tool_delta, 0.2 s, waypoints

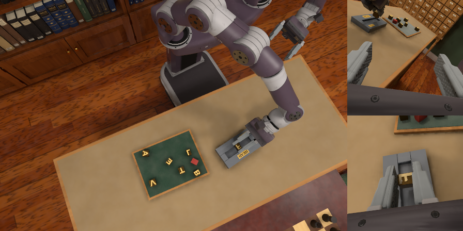R 238 886 129, -65 61 -46, -56 2 83, 25. L 403 807 502, -64 8 -76, -74 -33 59, 94. Base. Camera 959, -1 96 27, 100 1 0

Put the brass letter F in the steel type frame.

R505499511500500500475 L500500500 B500500500
